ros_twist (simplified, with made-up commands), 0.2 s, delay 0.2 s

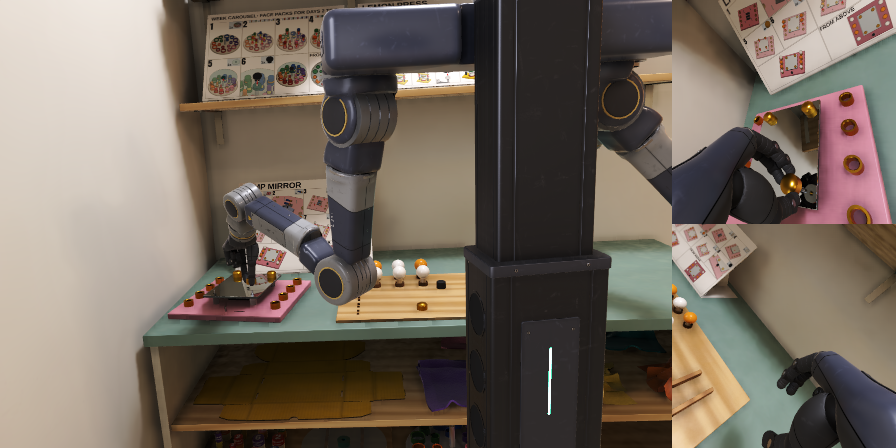R 417 -311 254, 14 4 -99, 96 26 14, 50, tips 15 14 124, 24 79 126, 6 79 125, -10 41 66, -22 39 60. L 441 453 84, 0 0 -100, -97 -25 0, 16, tips 15 -30 124, 24 -63 126, 6 -60 125, -10 -43 55, -22 -41 51. Base. Camera -800 316 460, 98 -6 -20, -8 -100 -6

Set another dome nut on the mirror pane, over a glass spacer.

right_twist: {linear: {x: 0.000, y: 0.000, z: 0.000}, angular: {x: 0.00, y: 0.00, z: 0.00}}
right_gripper: {position: 0.050}
right_thumb: {thumb_x: 0.000, thumb_y: 0.000, thumb_z: 0.000}
right_index: {index_x: 0.000, index_y: 0.000, index_z: 0.000}
right_middle: {middle_x: 0.000, middle_y: 0.000, middle_z: 0.000}
right_ring: {ring_x: 0.000, ring_y: 0.000, ring_z: 0.000}
right_little: {little_x: 0.000, little_y: 0.000, little_z: 0.000}
left_twist: {linear: {x: 0.001, y: 0.000, z: -0.035}, angular: {x: 0.00, y: 0.00, z: 0.00}}
left_gripper: {position: 0.001}
left_thumb: {thumb_x: -0.005, thumb_y: -0.001, thumb_z: 0.003}
left_index: {index_x: 0.000, index_y: 0.000, index_z: 0.000}
left_middle: {middle_x: 0.000, middle_y: 0.000, middle_z: 0.000}
left_ring: {ring_x: 0.000, ring_y: 0.000, ring_z: 0.000}
left_little: {little_x: 0.000, little_y: 0.000, little_z: 0.000}
cmd_vel: {linear: {x: 0.000, y: 0.000}, angular: {z: 0.00}}
